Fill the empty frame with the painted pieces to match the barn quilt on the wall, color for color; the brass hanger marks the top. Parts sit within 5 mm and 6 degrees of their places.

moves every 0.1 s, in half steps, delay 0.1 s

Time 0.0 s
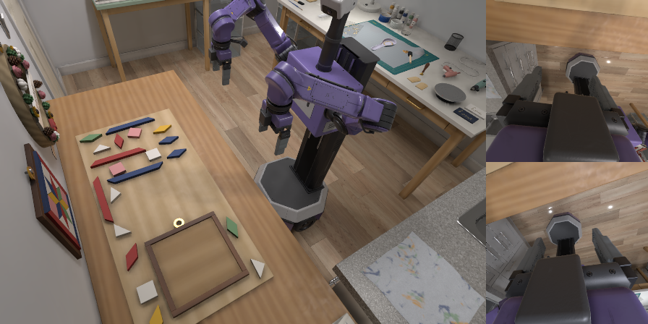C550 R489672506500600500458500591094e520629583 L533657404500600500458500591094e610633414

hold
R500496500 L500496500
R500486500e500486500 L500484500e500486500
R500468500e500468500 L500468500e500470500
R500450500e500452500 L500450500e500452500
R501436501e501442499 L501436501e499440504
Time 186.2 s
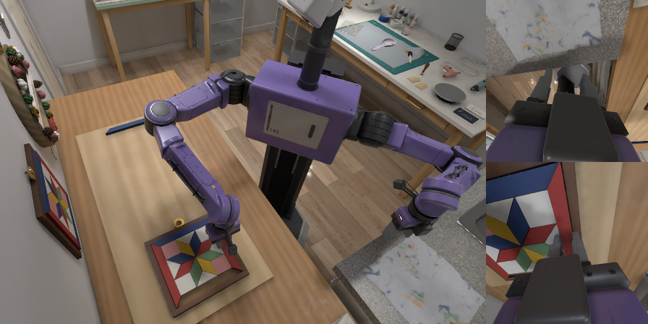C550 R499724350501600500586499550022e448649414 L627687345500600500402500482056e685662397

R500500500500498500510
R500500500500498500507
hold
hold
hold
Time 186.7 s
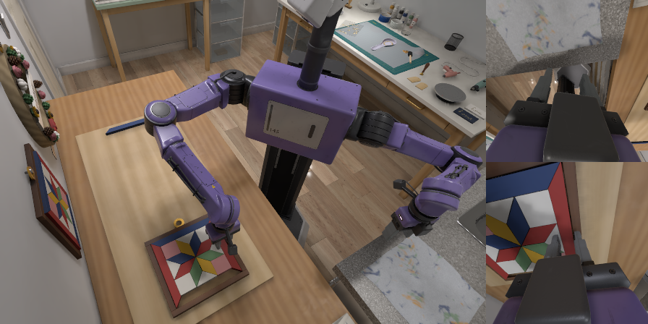C550 R499724350501600500586499551029e448649414 L627687345500600500402500482056e685662397

hold
R499480502
R497462505500502500507
R482450523500512500500
R460454547500524500500
R434466577502534501500e439490586
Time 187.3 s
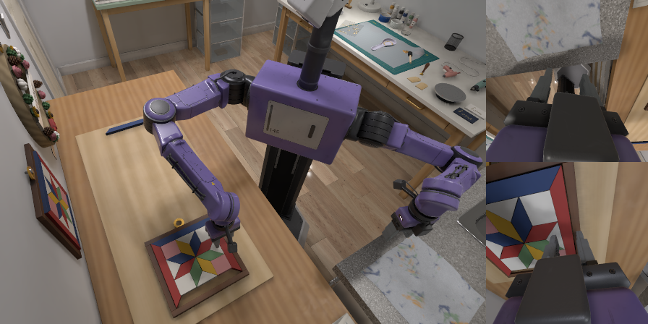C550 R499719351501600500587499550036e447647415 L627687345500600500402500482056e685662397

R414476601500538500500
R402486615502540501500
R398492620502540501500
R399496622502540501500
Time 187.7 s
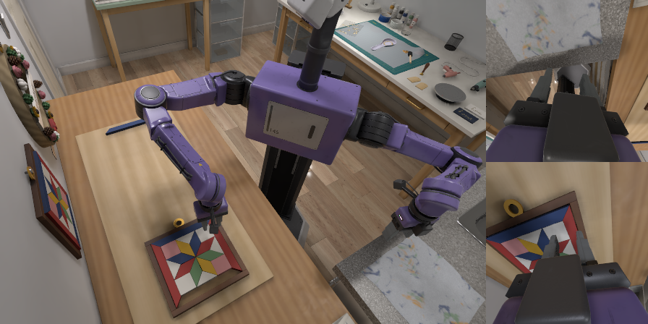C550 R488715364501600499594500533036e437645431 L627687345500600500402500482056e685663397

R399498622502540501500
R400500625502540501500
R400500625502540501500
R399502627502540501500
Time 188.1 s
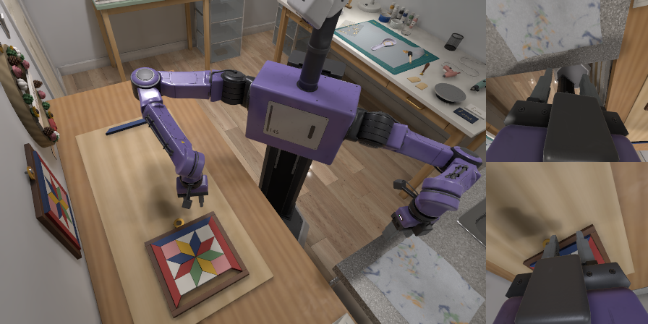C550 R472714382500600499599500512036e430647455 L627687345500600500402500482056e685663397

R400502625503540499500
R400502625503540499500
R400502625503540499500
R400502625502540501500e568542650
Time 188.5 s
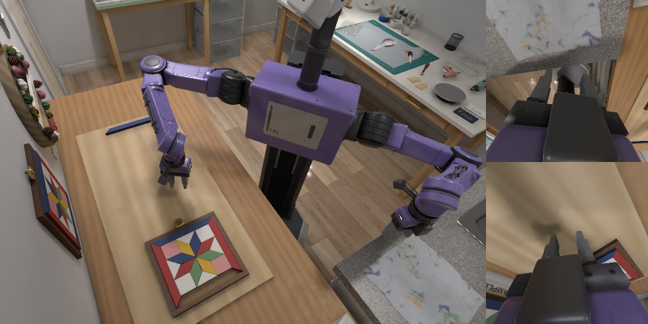C550 R456714402501600499600499491036e432653482 L627687345500600500402500482056e685663397

R402502626502540501500e577530639
R401502628504540502500
R400500629504540502500
R398500629504540502500
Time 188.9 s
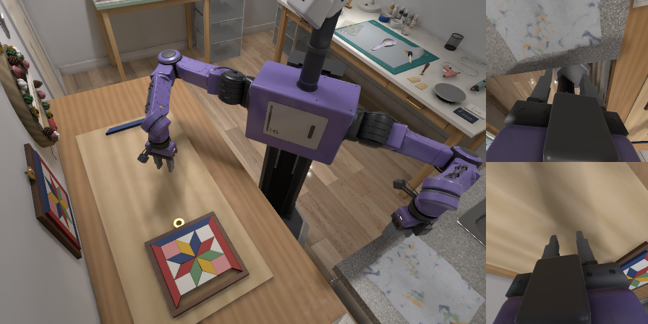C550 R441714420501600499595499470036e443659505 L627687345500600500402500482056e685663397

R400500629502540501500
R400502629502540501500
R400502629502540501500
R400504629502540501500
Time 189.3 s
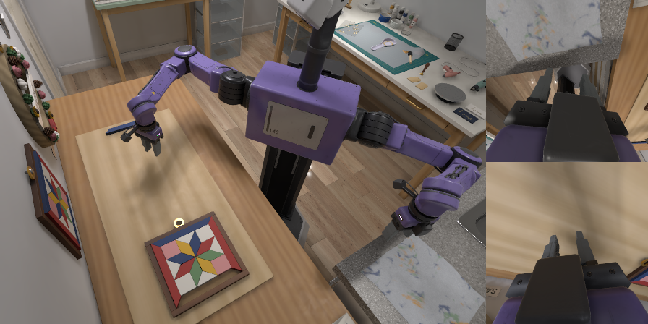C550 R426714440501600499587499451036e456661519 L627687345500600500402500482056e685663396

R400504629502540501500
R403504628502540501500
R402506630502540501500
R402510630502540501500
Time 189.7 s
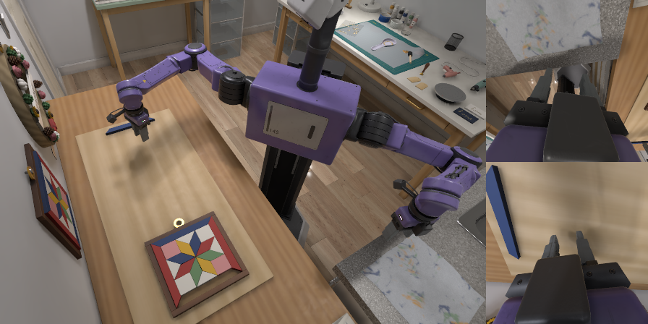C550 R411715459500600499575499433036e464661525 L627687345500600500402500482056e685663396

R405516628502538501500
R418522611502536501500
R435528589502532501500
R457524557502524501500
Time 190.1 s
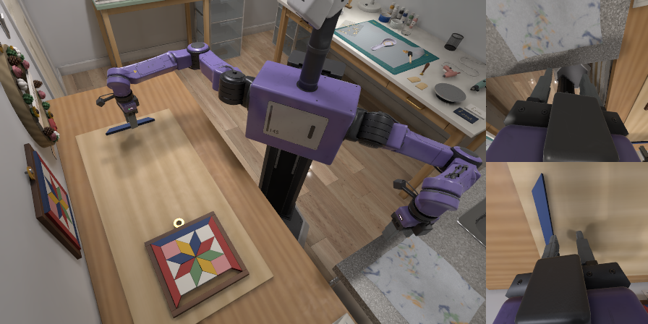C550 R396717479501600499559499420036e466661526 L627687345500600500402500482056e685663397

hold
hold
hold
hold
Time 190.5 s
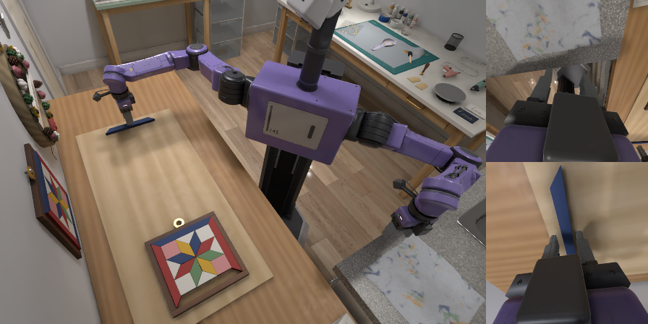C550 R391720486501600499551499414036e465662525 L627687345500600500402500482056e685663397

R500516500
R500530500
R500538500
R500534500
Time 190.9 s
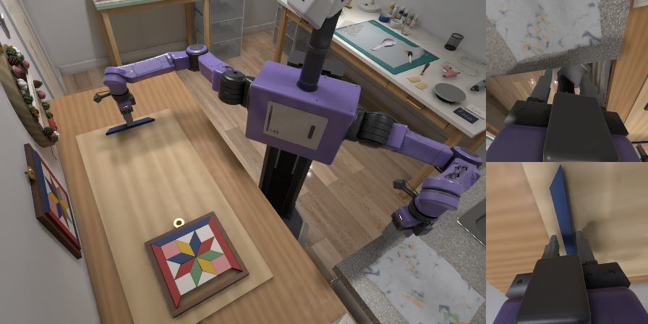C550 R391722486500600500551500414036e465663525 L627687345500600500402500482056e685663396

R500522500
hold
hold
R502502501500500500464
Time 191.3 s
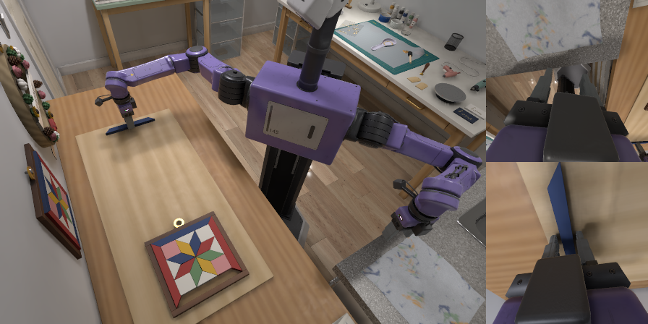C550 R391726486500600500551500414036e465664525 L627687345500600500402500482056e685663396

hold
R500500500
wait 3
R500482500
R502462496
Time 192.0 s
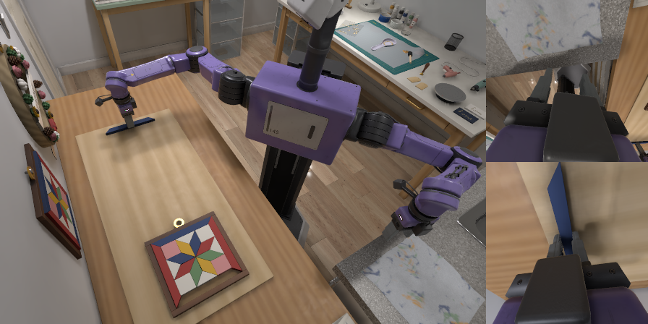C550 R391726486500600500551500414022e465664525 L627687345500600500402500482056e685663396

R514444476
R531440449
R552450414
R567466388500500500500
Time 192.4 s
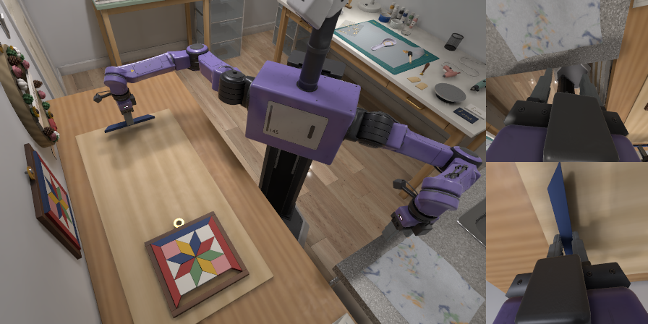C550 R393718481500600500551500414022e465662525 L627687345500600500402500482056e685663396

R577480373
R580488366
R580494366
R581496364
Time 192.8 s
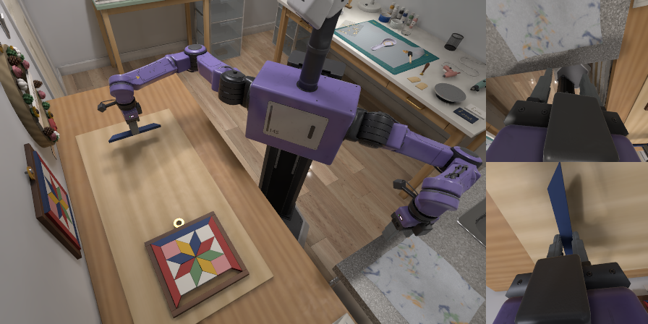C550 R405715462499600500551500414022e463662524 L627687345500600500402500482056e685663396

R581498364
R581498364
R581498364
R581498364
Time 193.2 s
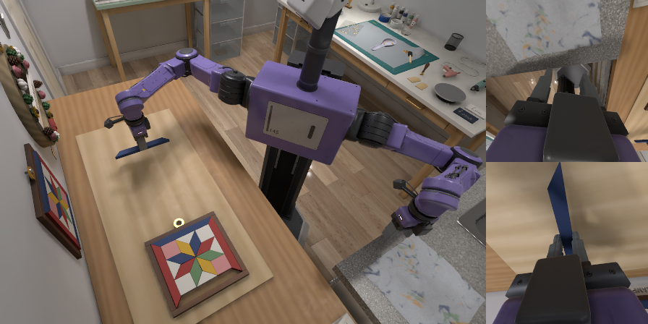C550 R417714441500600500550500414022e455663518 L627687345500600500402500482056e685663396

R581500364
R581500364
R581500364
R581498364
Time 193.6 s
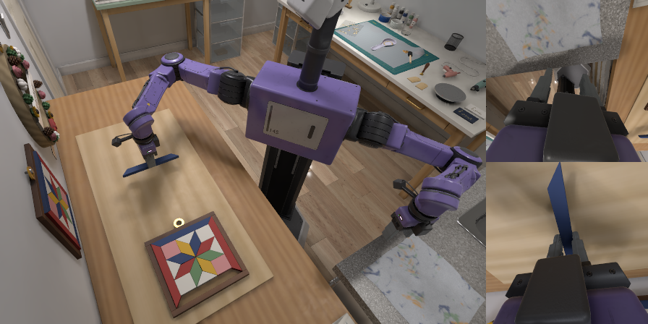C550 R429714420500600500551500414022e444662505 L627687345500600500402500482056e685663396

R581498364
R581498364
R581500364
R581500364
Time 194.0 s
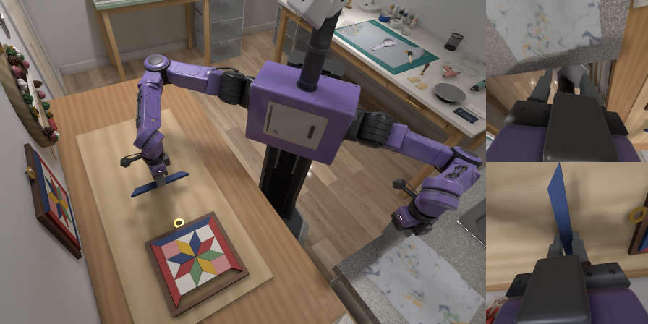C550 R442714399500600501551501414022e433654485 L627687345500600500402500482056e685663396

R581500364
R582500362e505458338
R582500362
R583500360
